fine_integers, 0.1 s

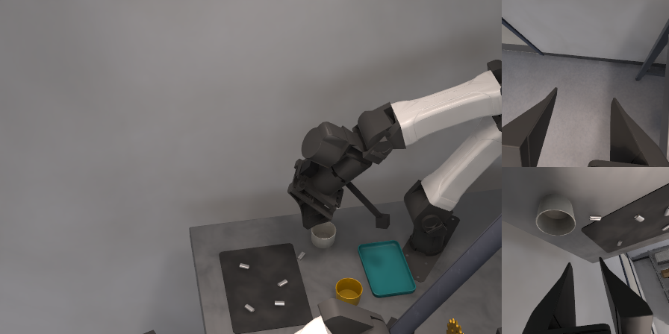R 255 -165 940, 56 19 -80, -32 95 0, 38. L 301 335 966, 68 -24 -69, -63 -67 -39, 75. Camera -229 838 2112, 38 -62 -68, -85 -52 0
25511,-16454,94009,-3999,24772,1363,3793,30148,33497,96604,-25289,12293,-11850,7500

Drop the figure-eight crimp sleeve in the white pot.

24973,-14703,92217,-2477,24991,696,3793,30148,33498,96604,-25289,12293,-11850,7500
